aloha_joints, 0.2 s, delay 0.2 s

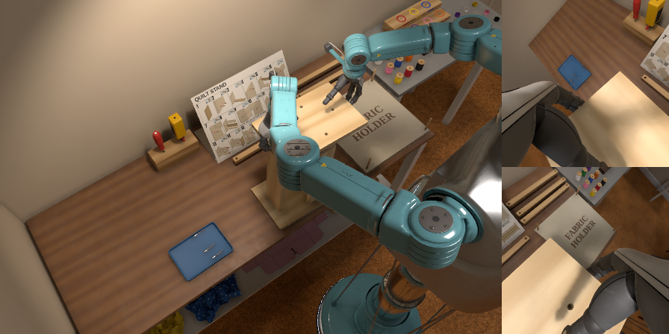R joints 73 19 -91 68 -105 82 -32, 513 -109 1265, 7 53 -85, -12 -84 -53, 96, tips 15 -12 123, 21 106 124, 4 107 125. L joints 77 13 -97 55 -99 77 -54, 543 107 1267, -6 -52 -85, -11 -84 53, 96, tips 15 12 123, 21 -108 123, 4 -108 125. Torso joints 736. Base. Camera -14 670 2397, 40 -32 -86, -65 -76 -2
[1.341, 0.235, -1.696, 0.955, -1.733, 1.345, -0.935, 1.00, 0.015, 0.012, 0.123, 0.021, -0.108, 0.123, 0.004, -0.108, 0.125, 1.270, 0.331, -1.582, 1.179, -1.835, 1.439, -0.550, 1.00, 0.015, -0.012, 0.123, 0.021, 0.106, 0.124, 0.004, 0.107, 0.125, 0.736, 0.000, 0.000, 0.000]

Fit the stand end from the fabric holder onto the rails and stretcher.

[1.335, 0.228, -1.680, 0.966, -1.714, 1.327, -0.931, 0.93, 0.015, 0.012, 0.123, 0.022, -0.109, 0.122, 0.004, -0.072, 0.125, 1.264, 0.323, -1.568, 1.188, -1.825, 1.411, -0.547, 0.92, 0.015, -0.012, 0.124, 0.020, 0.088, 0.128, 0.004, 0.083, 0.127, 0.736, 0.000, 0.013, -0.002]
